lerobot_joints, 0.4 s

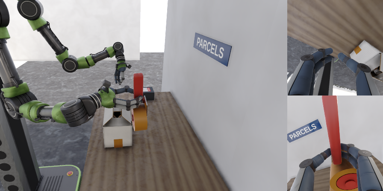R joints 38 7 101 97 -74 29, 638 -413 422, 100 0 0, 0 -96 -29, 16, tips 0 -15 145, 12 18 146, -12 18 146. L joints 10 21 90 43 -103 123, 571 224 232, -16 -9 -98, 44 -90 1, 13, tips 0 16 145, 12 -14 146, -12 -15 147. Torso joints 739. Base. Camera 565 -1073 744, 13 89 -43, 99 -13 3
{"right_j1.pos": 38.0, "right_j2.pos": 7.3, "right_j3.pos": 100.5, "right_j4.pos": 96.8, "right_j5.pos": -74.3, "right_j6.pos": 28.8, "right_grip.pos": 12, "right_thumb_x.pos": 0.0, "right_thumb_y.pos": -14.6, "right_thumb_z.pos": 144.6, "right_index_x.pos": 11.5, "right_index_y.pos": 18.0, "right_index_z.pos": 146.3, "right_middle_x.pos": -11.5, "right_middle_y.pos": 18.4, "right_middle_z.pos": 146.2, "left_j1.pos": 10.0, "left_j2.pos": 20.8, "left_j3.pos": 90.3, "left_j4.pos": 43.0, "left_j5.pos": -103.1, "left_j6.pos": 122.8, "left_grip.pos": 10, "left_thumb_x.pos": 0.0, "left_thumb_y.pos": 15.6, "left_thumb_z.pos": 145.4, "left_index_x.pos": 11.5, "left_index_y.pos": -14.3, "left_index_z.pos": 146.4, "left_middle_x.pos": -11.5, "left_middle_y.pos": -14.8, "left_middle_z.pos": 146.8, "t1.pos": 738.6, "forward.pos": 0.0, "left.pos": 0.0, "turn_left.pos": 0.0}

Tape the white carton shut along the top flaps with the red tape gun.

{"right_j1.pos": 37.8, "right_j2.pos": 7.7, "right_j3.pos": 99.8, "right_j4.pos": 96.7, "right_j5.pos": -74.2, "right_j6.pos": 28.6, "right_grip.pos": 1, "right_thumb_x.pos": 0.0, "right_thumb_y.pos": 7.9, "right_thumb_z.pos": 134.2, "right_index_x.pos": 11.5, "right_index_y.pos": -4.8, "right_index_z.pos": 136.4, "right_middle_x.pos": -11.5, "right_middle_y.pos": -6.5, "right_middle_z.pos": 134.9, "left_j1.pos": 9.9, "left_j2.pos": 21.2, "left_j3.pos": 89.4, "left_j4.pos": 42.9, "left_j5.pos": -102.7, "left_j6.pos": 122.6, "left_grip.pos": 11, "left_thumb_x.pos": 0.0, "left_thumb_y.pos": 16.0, "left_thumb_z.pos": 145.7, "left_index_x.pos": 11.5, "left_index_y.pos": -14.5, "left_index_z.pos": 147.1, "left_middle_x.pos": -11.5, "left_middle_y.pos": -15.0, "left_middle_z.pos": 147.2, "t1.pos": 738.7, "forward.pos": -73.0, "left.pos": 36.4, "turn_left.pos": 0.1}
